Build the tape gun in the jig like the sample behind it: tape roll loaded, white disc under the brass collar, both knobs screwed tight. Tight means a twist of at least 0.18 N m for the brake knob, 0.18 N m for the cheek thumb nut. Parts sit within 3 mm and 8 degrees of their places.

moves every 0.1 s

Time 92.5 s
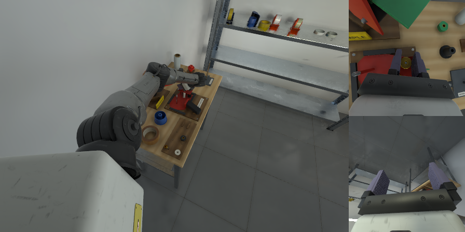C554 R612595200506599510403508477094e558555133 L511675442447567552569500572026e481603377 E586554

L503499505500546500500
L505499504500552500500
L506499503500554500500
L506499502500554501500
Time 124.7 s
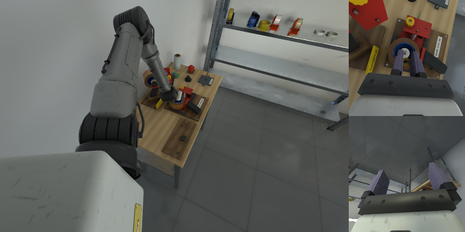C554 R612595200506599510403508477094e558555133 L505665414525569568594500465019e467556383 E586554

L507498524503513498500
L504504513502507499500
L501508504
L501507499
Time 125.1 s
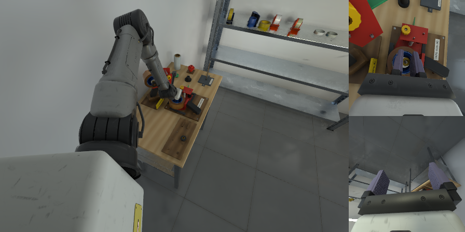C554 R612595200506599510403508477094e558555133 L506667419532567567590500456019e466558383 E586554

L500503499
hold
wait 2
L500501500
L500504500
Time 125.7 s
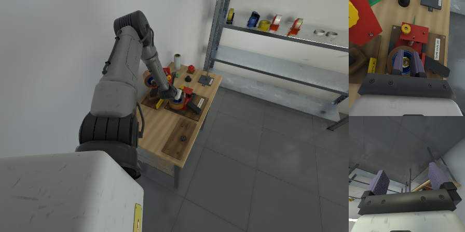C554 R612595200506599510403508477094e558555133 L506668419532567567590500457019e466559383 E586554

L500506500
L500506499
L500505499
hold
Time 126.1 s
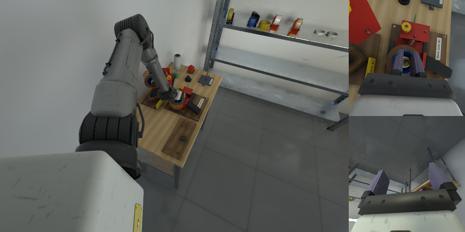C554 R613594199506599510403508475094e560554130 L503669415531566568591500458019e463561379 E586554

hold
hold
L500506500
L500512500
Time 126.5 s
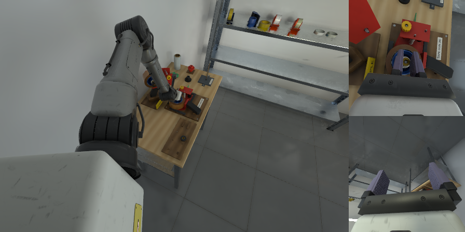C554 R613594199506599510403508475094e560554130 L503671415531567568591500458019e463562379 E586554

L500512500
L500508500500500500511
L500504500
hold
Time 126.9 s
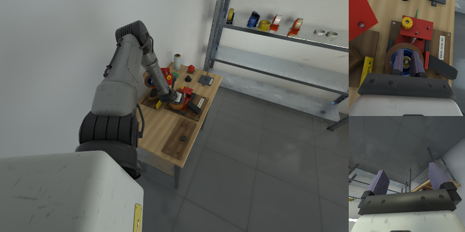C554 R612595200506599510403508477094e558555133 L506675419532566567590500457019e465567384 E586554

hold
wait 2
L500500500
hold
hold
